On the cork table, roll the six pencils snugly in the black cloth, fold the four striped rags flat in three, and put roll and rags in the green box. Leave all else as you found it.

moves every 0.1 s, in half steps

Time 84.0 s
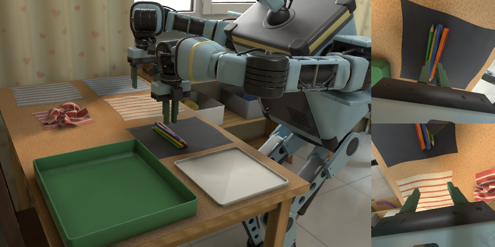C524 R472602548500600501415501447069e476555625 L494617508500600500586500551016e550561455

R491522441 L490498472
R494524434500500500487e490498439 L489500460500498500509
R494526430 L486500452
R494526428497502501491 L486500448500500500504
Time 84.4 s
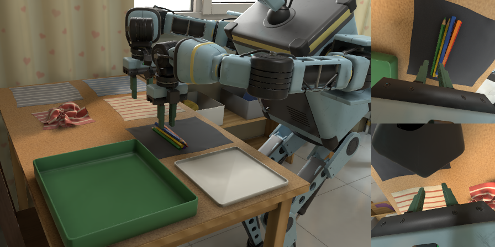C524 R470607534500600501415501447042e474555611 L492616500500600500585500552025e552561452

R497530433 L485500450
R496528439500502500497 L486498452
R495526452 L486498461
R496526463 L487500470
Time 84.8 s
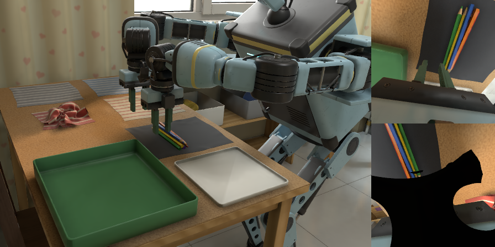C524 R469613521500600501414501449030e473558598 L489616490500600500586500552029e554561449

R496524474 L489504480e501496498
R497522481 L493506486
R497522488 L494508489
R497520488 L493512491
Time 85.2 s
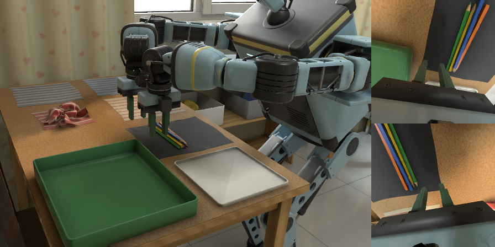C524 R469619517500600501414500448030e473561594 L487618486500600500586500552029e554561449

R496520489e501504492 L493520491
R496518489e501502492 L494522493
R499518493 L497524497
R500518496 L499522497
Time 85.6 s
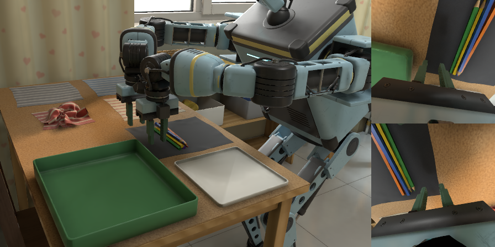C524 R468623515500600501414500448030e474563592 L486622485500600500586500552029e554564449

R498510499 L499514497
hold
R500500500
hold
hold
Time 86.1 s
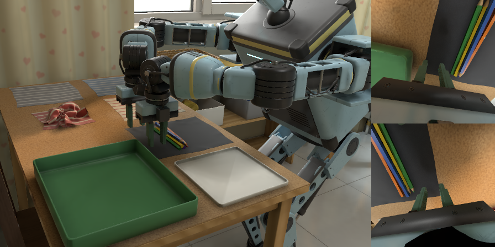C524 R468624515500600500414500448030e474563592 L486624484500600500586500552029e554565449

R500504500 L498504499
R500510500 L498510499
R500512500 L498512499
R500512500 L498512499
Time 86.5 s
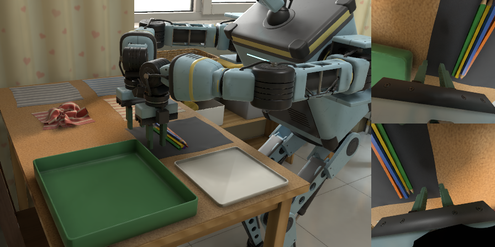C524 R468625515500600500414500448030e474564591 L485626484500600500586500552029e554566449

R502512501 L498510499
R502512501 L498512499
R499512502 L498512499
R500510500 L500510500
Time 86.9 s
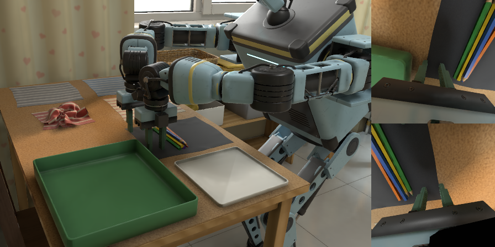C524 R468628515500600500414500448030e473566592 L485628484500600500586500552029e553567450

R500506500 L500506500
hold
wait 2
R500502500 L500502500
R500504500 L500504500
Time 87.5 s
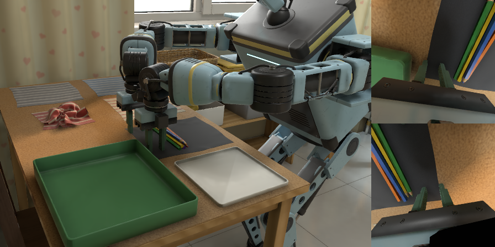C524 R468629515500600500414500448030e473566592 L485629484500600500586500552029e553568450

R500506500 L500506500
R500506500 L500506500
R500508500 L500508500
R500508500
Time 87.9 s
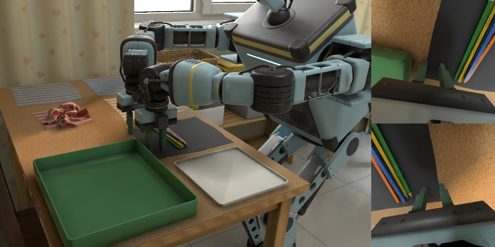C524 R468630515500600500414500448030e473567591 L485629484500600500586500552029e553568450

R498508499
hold
R500510500
R500508500
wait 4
R500508500500500500496 L500506500501500498497
hold
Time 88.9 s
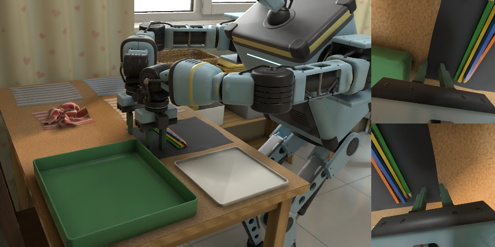C524 R468630515500600500414500448030e473567591 L485629484500600500586500552028e553568450

L502508501
hold
R500506500500500500497 L502508501500500500497
hold
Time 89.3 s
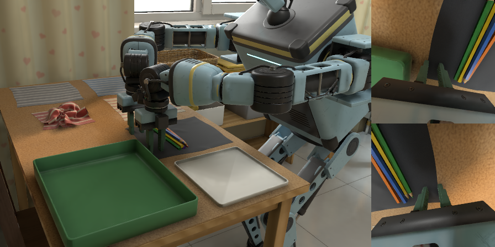C524 R468630515500600500414500448024e473567591 L485629484499600500586501552024e554568449

R499508502500500500497
L502506501
R499508502501500498497 L502506501501500498497
L504508502
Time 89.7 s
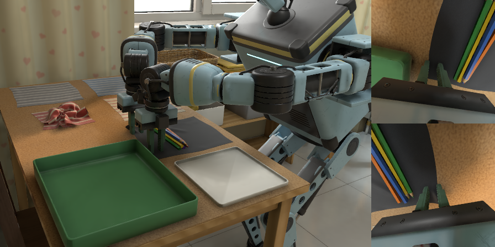C524 R468630515500600500414500448019e473567592 L485629484499600500586501552021e554568449

R502506501500500500500
R501508503
R501508503500500500497 L502508501501500498496
hold
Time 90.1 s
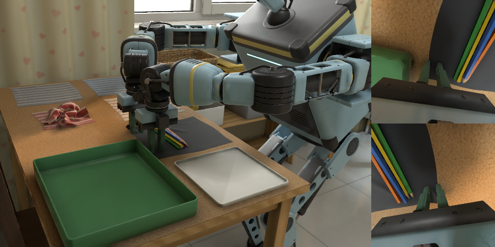C524 R469630515499600500414500449016e473567592 L485629484499600500586501552017e554568449

hold
hold
R502508501501500498497 L504506502501500498496
hold
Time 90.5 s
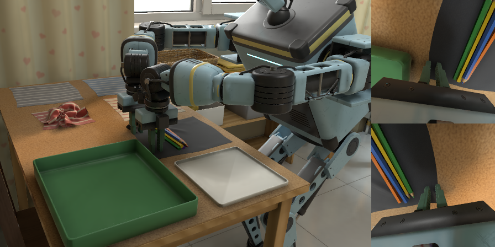C524 R469630515500600500414500449014e473567592 L485629484499600500586501552014e554568449

L502508501
hold
R502508501500500500496 L502508501501500498497
hold
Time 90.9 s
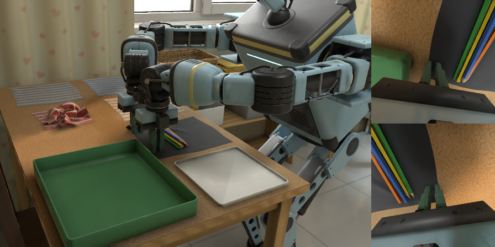C524 R469630515500600500414500449011e473567592 L485629484499600500586501552011e554568449

L504508502501500498497
hold
R501508503501498498497
hold
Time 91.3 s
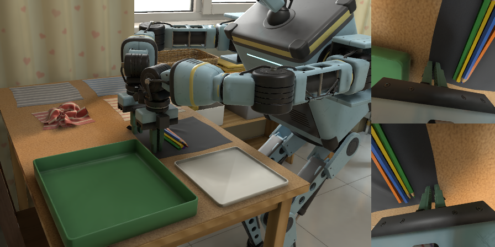C524 R469630515500600500415500448009e473567592 L486629484499600500586501552007e554568449

R501508503500500500500
hold
R501508503501500498497 L504506502499500497497
hold
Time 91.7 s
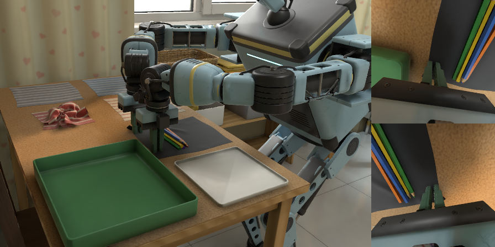C524 R469630515500600500415500448007e473567592 L486629485499600500586501551000e554568449

L502508501
L503508499501500498507
hold
hold
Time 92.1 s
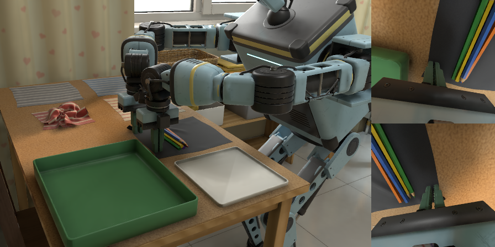C524 R469630515500600499415500448007e473567592 L486629485500600500586500551004e554568449

L499508497500500500495
R501508503 L501508498
hold
hold
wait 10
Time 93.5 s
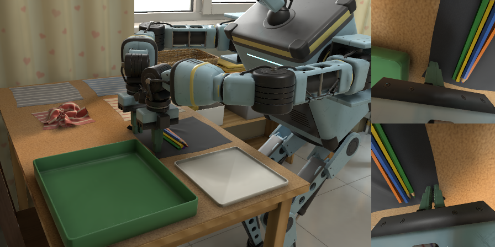C524 R469630515500600499415500448007e473567592 L486629485499600500586501551000e554568449

hold
hold
hold
hold
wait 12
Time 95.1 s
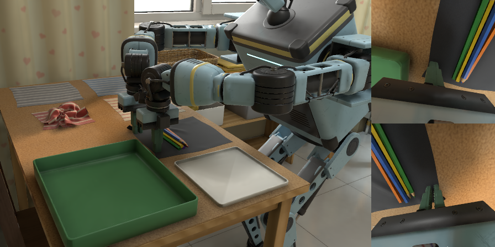C524 R469630515500600499415500448007e473567592 L486629485499600500586501551000e554568449

hold
hold
hold
hold
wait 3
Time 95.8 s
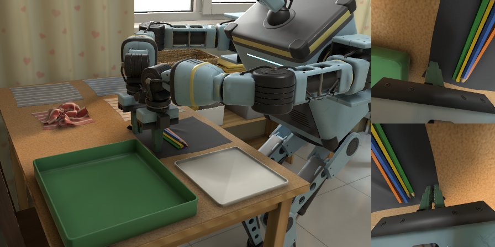C524 R469630515500600499415500448007e473567592 L486629485499600500586501551000e554568449

hold
hold
hold
hold
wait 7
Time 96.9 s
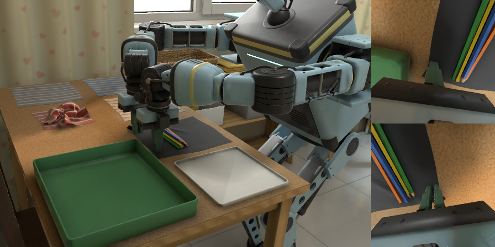C524 R469630515500600499415500448007e473567592 L486629485499600500586501551000e554568449

hold
hold
hold
hold
hold
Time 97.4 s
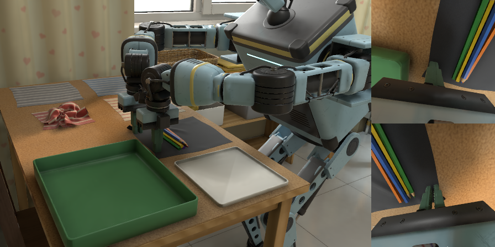C524 R469630515500600499415500448007e473567592 L486629485499600500586501551000e554568449

hold
hold
hold
hold
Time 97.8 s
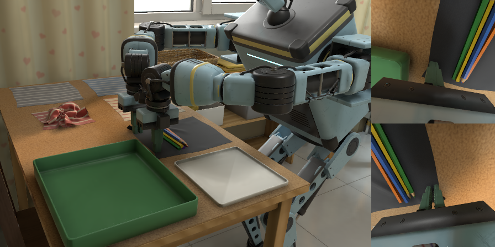C524 R469630515500600499415500448007e473567592 L486629485499600500586501551000e554568449

hold
hold
hold
L500498500
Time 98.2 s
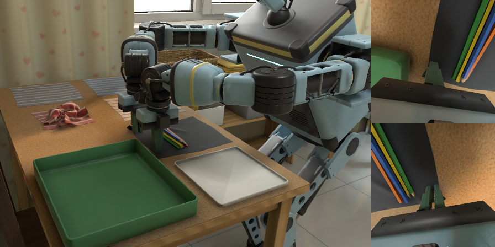C524 R469630515500600499415500448007e473567592 L486629485499600500586501551000e554568449

L502498501498498499500
L500496500
L500496500500498500515
L500496500
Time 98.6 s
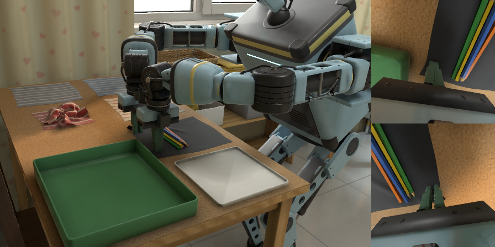C524 R469630515500600500415500448007e473567592 L486628485499600499585501552000e554568449

L502500501500500500524
L502500501
L502500501
L502500501
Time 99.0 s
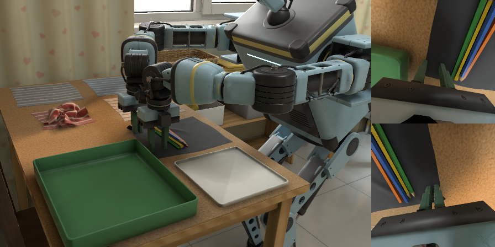C524 R469630515500600500415500448007e473567592 L487628485499600499585501552030e554568449

hold
hold
hold
L500506500
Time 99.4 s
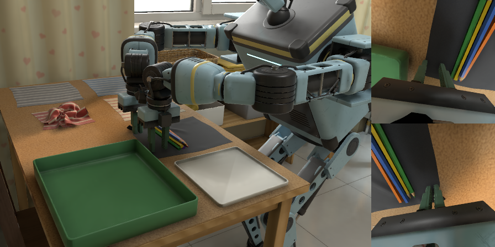C524 R469630515500600500415500448007e473567592 L487628485499600499585501552030e554568448

L499510502
L500512500
L500510500
hold
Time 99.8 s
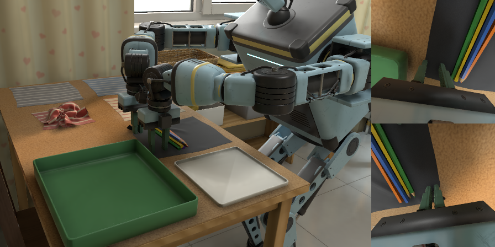C524 R469630515500600500415500448007e473567592 L487629485499600500585501552030e554568448

hold
hold
L500508500
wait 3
L500506500
hold
hold
L500506500498500499495
L500508500
L500508500
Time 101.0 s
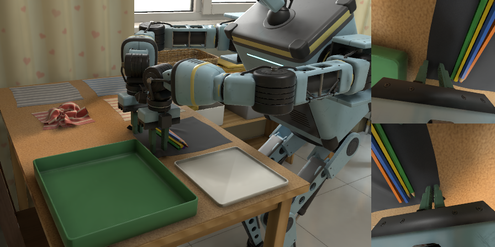C524 R469630515500600500415500448007e473567592 L487629485499600499585501552026e554568449

hold
L500506500500500500495
hold
L500508500500500500497
